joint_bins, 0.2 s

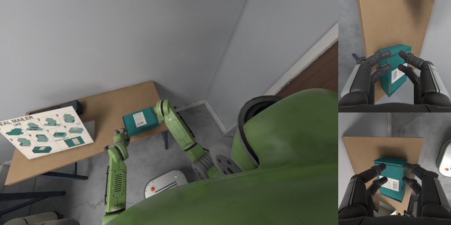R joints -11 -34 60 81 145 98 -19, 496 -137 173, 42 0 -91, -91 0 -42, 36, tips 18 -26 147, 18 26 147, -18 26 147, -18 -26 147. L joints -17 -31 23 104 149 63 3, 483 129 128, 71 -1 -71, 71 0 71, 16, tips 18 16 146, 18 -16 146, -18 -16 146, -18 16 146. Torso joints 836. Base. Camera 94 -28 869, 48 -22 -85, -41 -91 0

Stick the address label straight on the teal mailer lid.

done
